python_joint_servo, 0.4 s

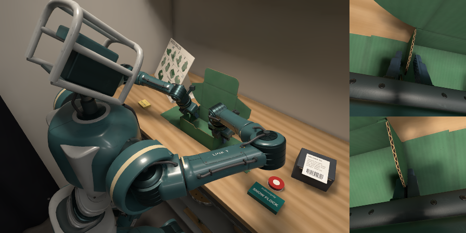R joints 97 31 -109 100 -105 67 -108, 522 -113 18, 32 1 -95, 2 -100 0, 2. L joints 88 31 -96 104 55 -76 79, 539 95 44, 52 0 -85, 0 -100 0, 25. Torso joints 253. Base. Camera -88 -502 687, 51 62 -60, 76 -65 -3
right.servo_j([1.694, 0.543, -1.902, 1.738, -1.834, 1.170, -1.881])
right.gripper.move(0.002)
left.servo_j([1.530, 0.548, -1.670, 1.816, 0.966, -1.325, 1.371])
left.gripper.move(0.025)
torso.move(0.253)
base.move(0.000, 0.000, 0.000)

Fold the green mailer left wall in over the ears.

right.servo_j([1.680, 0.547, -1.921, 1.750, -1.874, 1.147, -1.858])
right.gripper.move(0.000)
left.servo_j([1.602, 0.579, -1.616, 1.896, 1.077, -1.420, 1.374])
torso.move(0.252)
